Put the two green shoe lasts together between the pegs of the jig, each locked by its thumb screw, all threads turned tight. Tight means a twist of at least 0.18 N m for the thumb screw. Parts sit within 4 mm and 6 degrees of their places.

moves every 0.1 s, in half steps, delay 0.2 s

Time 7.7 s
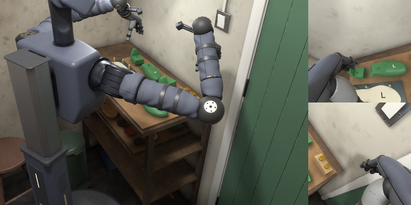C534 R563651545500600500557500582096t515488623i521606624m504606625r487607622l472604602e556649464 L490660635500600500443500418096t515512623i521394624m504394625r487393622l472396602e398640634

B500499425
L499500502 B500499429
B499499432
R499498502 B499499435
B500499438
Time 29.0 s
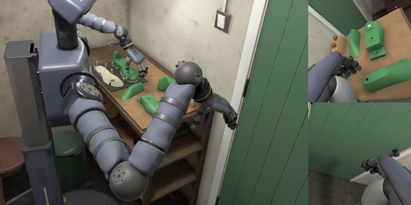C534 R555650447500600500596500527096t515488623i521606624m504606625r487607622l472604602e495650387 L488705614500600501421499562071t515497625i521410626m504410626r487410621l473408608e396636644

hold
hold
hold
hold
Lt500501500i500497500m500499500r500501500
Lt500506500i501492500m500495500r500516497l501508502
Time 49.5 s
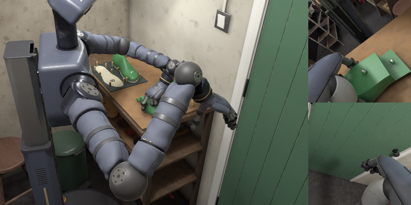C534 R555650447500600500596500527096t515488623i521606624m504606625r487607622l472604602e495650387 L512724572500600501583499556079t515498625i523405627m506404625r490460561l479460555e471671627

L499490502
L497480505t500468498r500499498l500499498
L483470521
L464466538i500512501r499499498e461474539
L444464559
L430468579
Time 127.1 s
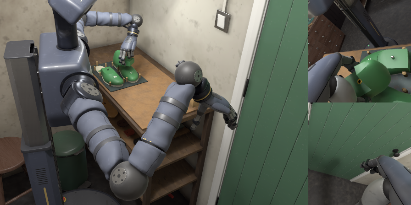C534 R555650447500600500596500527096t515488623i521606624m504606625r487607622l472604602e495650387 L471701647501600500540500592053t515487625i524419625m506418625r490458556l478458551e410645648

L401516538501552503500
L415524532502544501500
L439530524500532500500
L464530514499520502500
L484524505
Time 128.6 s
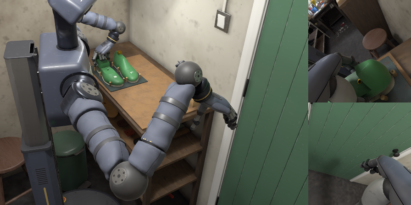C534 R555650447500600500596500527096t515488623i521606624m504606625r487607622l472604602e495650387 L439713659499600503582499557053t515487625i524419625m506418625r490457556l478458551e396636644

L501516498
L500512500
L500508500
L500506500
L500504500
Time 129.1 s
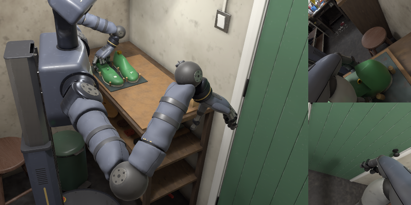C534 R555650447500600500596500527096t515488623i521606624m504606625r487607622l472604602e495650387 L439719659499600503582499557053t515487625i524419625m506418625r490457556l478458551e397637644

hold
L500504500
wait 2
L500506500t502482497i499509499m500509498
Lt500499500i500500501m500501500
Lt500501500i500498500m500499500
Lt500502500i500497500m500497500
Lt500503500i500496499m500496500
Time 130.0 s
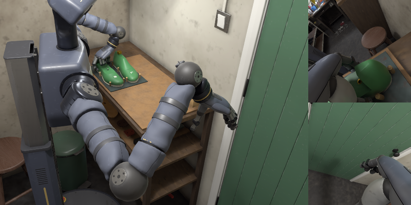C534 R555650447500600500596500527096t515488623i521606624m504606625r487607622l472604602e495650387 L439720659499600503582499557056t515489624i524418626m506418625r490457556l478458551e398637645

Lt500509500i500493500m500492500r500501502l500501501
Lm500493500r500500504l501503503
Lt500505500m500497500r500501504l500501504
Lr500503504l500501503
Lt500499500r500503504l500499504
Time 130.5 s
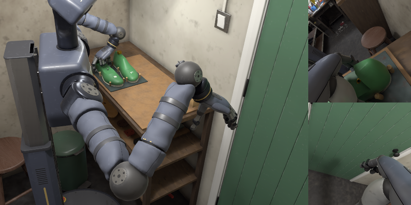C534 R555650447500600500596500527096t515488623i521606624m504606625r487607622l472604602e495650387 L439720659499600503582499557073t515497625i524410625m506409625r490458559l478460553e398637645

L500488500r500502504l501501504
L500470500t500499500r500500502l501501504
L510456489500490500500m500501500r500499503
L528448474500474500500t500491500i499504500m500505500r500499501
L549452459500458500500t500497500i500503500m500503500r500499502
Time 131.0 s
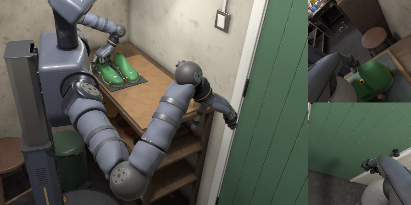C534 R555650447500600500596500527096t515488623i521606624m504606625r487607622l472604602e495650387 L439716659499600503582499558072t515497625i524410626m506410625r490461564l479461559e397637644

L569466447498444499500t500491500i500505500m500505500r500499500
L577480440498436499500t500502500i500501500m500500501r500500501
L578488436498432499500t500502500m500499500
L578492436498432499500i500499500
L577494435498432499500
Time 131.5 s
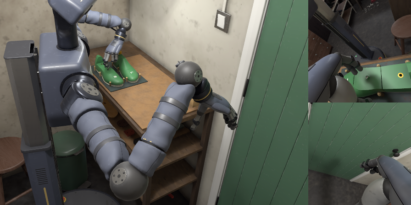C534 R555650447500600500596500527096t515488623i521606624m504606625r487607622l472604602e495650387 L453707647498600502551499586060t515490625i524414626m506415625r490459566l479461559e399638645

L577496435499432497500
L578498436499432497500
L578500436499432497500
L578502436501434498500
L578502436501434498500
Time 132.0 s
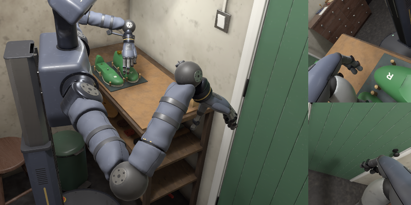C534 R555650447500600500596500527096t515488623i521606624m504606625r487607622l472604602e495650387 L477705628497600500482499598065t515493625i524414626m506413625r490460566l479461559e402640646

L577504438501432498500
L575504439501434498500
L571504441502438496500
L569504442502440496500e547526508
L569504442500442496500e560528505
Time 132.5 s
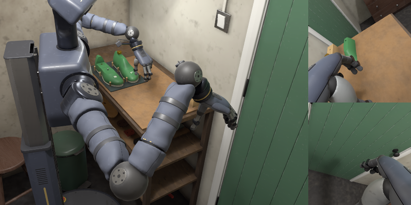C534 R555650447500600500596500527096t515488623i521606624m504606625r487607622l472604602e495650387 L498705611497600500427498569065t515493625i524414626m506413625r490460566l479461559e407644647

L570504443502442496500
L571506441501438498500
L577506438501434498500
L581506435501432498500
L580506437501432498500
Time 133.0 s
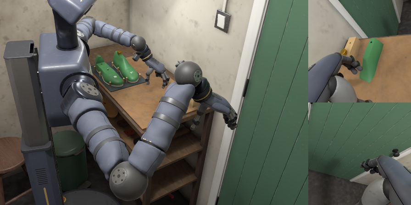C534 R555650447500600500596500527096t515488623i521606624m504606625r487607622l472604602e495650387 L518707595498600499402499518065t515493625i524414626m506413625r490460566l479461559e426654648

L571506441503436499500
L562506446503444499500
L547506459503458499500
L532504471503470499500
L516502486500484500500
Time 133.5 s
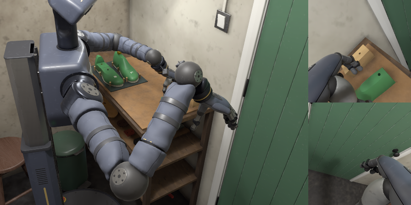C534 R555650447500600500596500527096t515488623i521606624m504606625r487607622l472604602e495650387 L537708579500600499408499461065t515493625i524414626m506413625r490460566l479461559e462669634

L506500496500496500500
L500500500
hold
L498502499
L500512500501500498500e496500504
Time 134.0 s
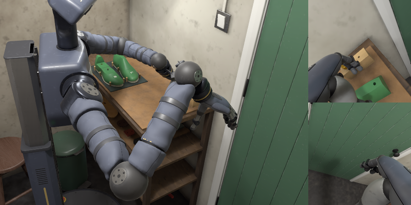C534 R555650447500600500596500527096t515488623i521606624m504606625r487607622l472604602e495650387 L541709576500600500412500452065t515493625i524414626m506413625r490460566l479461559e470672628

L499528502e495504502
L497544501501500498500
L497556501
L500552500
L500542500
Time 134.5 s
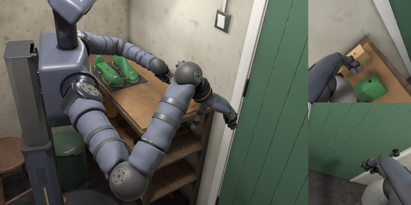C534 R555650447500600500596500527096t515488623i521606624m504606625r487607622l472604602e495650387 L540716576501600500412501452065t515493625i524414626m506413625r490460566l479461559e468673628

L500528500
L500516500
L498508499
hold
hold
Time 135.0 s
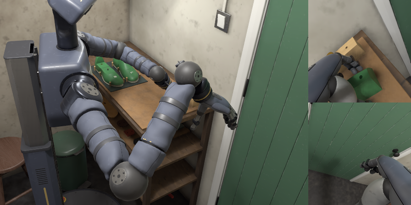C534 R555650447500600500596500527096t515488623i521606624m504606625r487607622l472604602e495650387 L541724576501600500412501452066t515494624i524414626m506413625r490460566l479461559e467678627

hold
L498506499t501499500
L498504499t501487500i500506500m500506500r500500498l500500499
Lt502474497i499512499m500513498r500500497l501500497
Lt503465493i499517498m500517497
L501500503t503465492i499516498m500516497r500500497l501499497
L501496503t502469491i499517497m499516496r500500497l501500497
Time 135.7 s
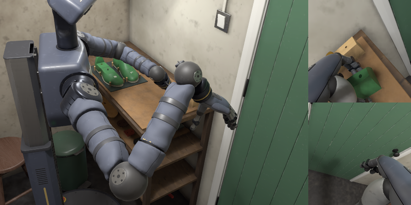C534 R555650447500600500596500527096t515488623i521606624m504606625r487607622l472604602e495650387 L540724576501600500412501452047t515483624i523421625m506421624r490460564l479461558e467678627

L502490501i499518497m499517496
L500486500i499519497m499518496r500500497l500500498
L498484499t503469491m500517496l500500498
L500484500i498517497r500499497
L502484501l500499498
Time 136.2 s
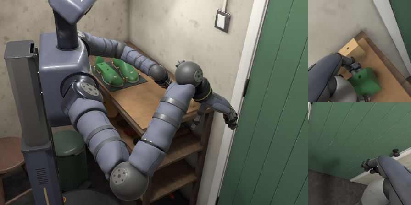C534 R555650447500600500596500527096t515488623i521606624m504606625r487607622l472604602e495650387 L540722576501600500412501452044t515481624i524423625m506423625r490460560l479461554e467677627

L500486500
L500488500m499515496r500499498
L500490500
Ll500499499
Lr499499499
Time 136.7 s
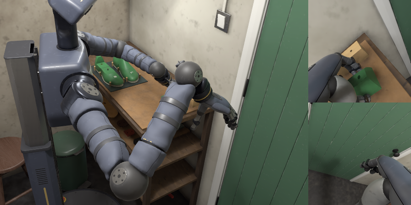C534 R555650447500600500596500527096t515488623i521606624m504606625r487607622l472604602e495650387 L541719576501600500412501452043t515481624i523423625m506423625r490459557l479460552e467676628

hold
hold
L491490505500508500500
L482480514502516501500e479478525
L469478527503526499500e457468541
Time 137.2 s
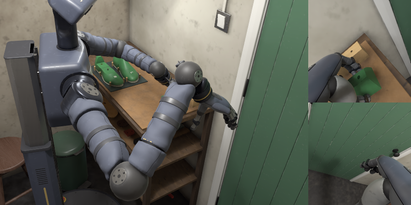C534 R555650447500600500596500527096t515488623i521606624m504606625r487607622l472604602e495650387 L540718576501600500412501453043t515481624i523423625m506424625r490458556l478459551e467676628

L453480537502540501500
L444482546502548501500
L440484549500554500500
L438488550500556500500
L438490550503556499500
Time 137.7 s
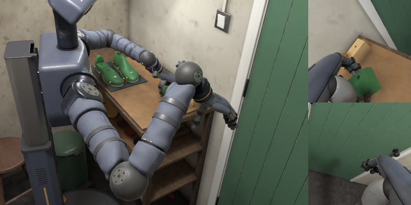C534 R555650447500600500596500527096t515488623i521606624m504606625r487607622l472604602e495650387 L529713585501600502401501486043t515481624i523423625m506424625r490458556l478459551e452667640

L438492550503556499500
L438492550502554501500
L439492550502554501500
L439494550500554500500
L440494549501552498500
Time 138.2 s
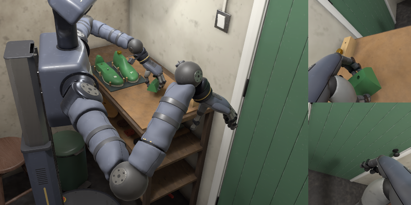C534 R555650447500600500596500527096t515488623i521606624m504606625r487607622l472604602e495650387 L511711599503600503408501538043t515481624i523423625m506424625r490458556l478459551e422653648

L440494549503552499500
L440494549503554499500
L440496549500556500500
L438496550500558500500
L438494550501558498500
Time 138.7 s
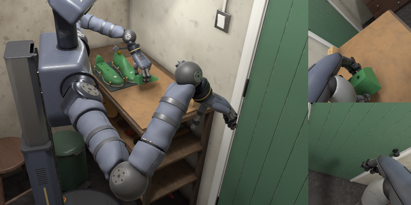C534 R555650447500600500596500527096t515488623i521606624m504606625r487607622l472604602e495650387 L495709613506600502438502578043t515481624i523423625m506424625r490458556l478459551e405643647

L437494551501556498500t502468491r500499500
L437496551500556500500
L435498550500558500500
L438498550500558500500
L437498551502558501500
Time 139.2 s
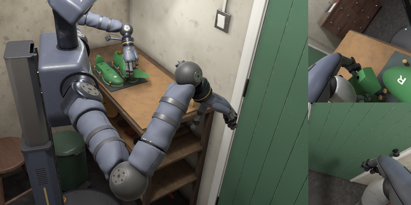C534 R555650447500600500596500527096t515488623i521606624m504606625r487607622l472604602e495650387 L478708627509600498486503599043t515481624i523423625m506424625r490457556l478459551e399639645

L437498551502556501500
L437498551500556500500
L435498550500558500500
L437498551500558500500
L437496551502556501500e491506500
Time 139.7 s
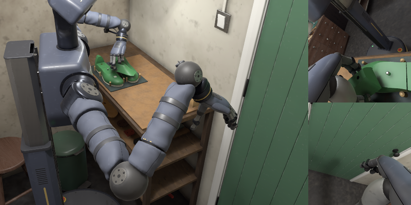C534 R555650447500600500596500527096t515488623i521606624m504606625r487607622l472604602e495650387 L460707640509599494539502592043t515481624i523423625m506424625r490457556l478459551e398638645

L440498549501552503500e493502496
L447498545499548502500e495494497
L455498536501540503500e495492497
L470498525502528501500e492500498
L485498513500516500500e496500498
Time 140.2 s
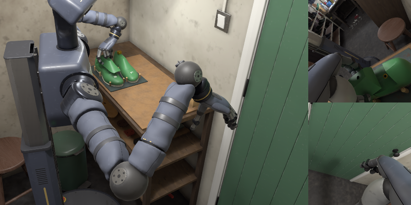C534 R555650447500600500596500527096t515488623i521606624m504606625r487607622l472604602e495650387 L444706653506599489577502563043t515481624i523423625m506424625r490457556l478459551e395637644

hold
L498500499501500503500
hold
L500500500t501469491
L498504504496500498500
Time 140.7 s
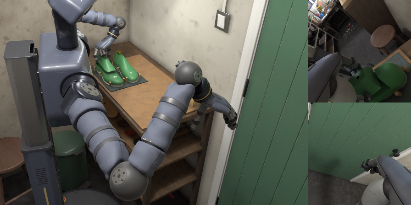C534 R555650447500600500596500527096t515488623i521606624m504606625r487607622l472604602e495650387 L441706655504599489583503555043t515481624i523423625m506424625r490457556l478459551e394637643

L494508508496500496500
L494512508496500496500
L495514506496498496500
L496516503
L498516499
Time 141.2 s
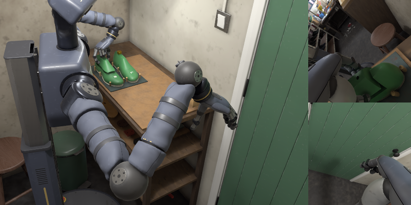C534 R555650447500600500596500527096t515488623i521606624m504606625r487607622l472604602e495650387 L441708657507599486583502555043t514481624i523423625m506424625r490457556l478459551e394637643

L501514498
L502510501
L502512501
L502516501
L502516501
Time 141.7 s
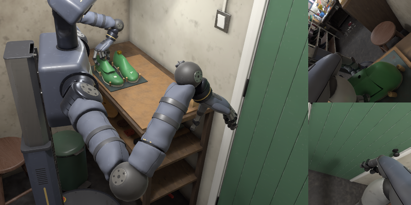C534 R555650447500600500596500527096t515488623i521606624m504606625r487607622l472604602e495650387 L440711657508599485583502556042t514481624i523424625m506424625r490457556l478459551e395637643

Lt504468490
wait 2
L502506501
L502498501
L502488501
L501480498
L499476497t503470491i499520496m500517495
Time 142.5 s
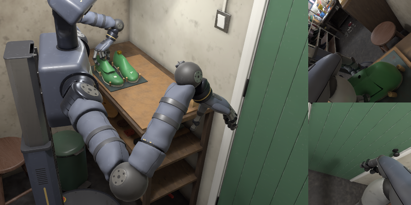C534 R555650447500600500596500527096t515488623i521606624m504606625r487607622l472604602e495650387 L440711657507599485583502556042t514481624i523424625m506424625r490457556l478459551e395637643

L499480497i499519495m500517495
L500490500i499519495m500516495
Lt502476491i499517495m499514495
hold
Lt502474490i499515496m499513495
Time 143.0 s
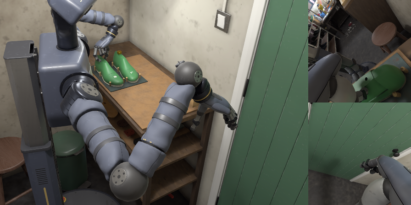C534 R555650447500600500596500527096t515488623i521606624m504606625r487607622l472604602e495650387 L440706657508599485583502556021t515469623i523433624m506433623r490457556l478459551e393636643

Lt502480493i499511497m500510497
Lt501493498i499503499m500503499
Lt500501500i500499500m500498500
Lt500502500i500497500m500497500
Lt500503500i500496500m500495500
